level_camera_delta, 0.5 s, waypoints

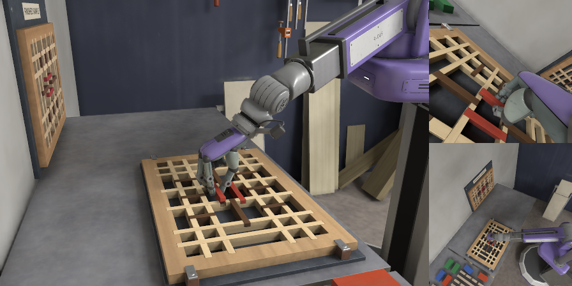R 4 366 721, -4 100 -1, -96 -5 -27, 6, tips 15 37 122, 23 58 122, 8 58 122, -8 29 64, -17 31 56. Base. Camera 1202, 0 34 94, 100 0 0

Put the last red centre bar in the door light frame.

R501511500504501502494t505530485i498487495m497482490r500500499l500500501 B500500500
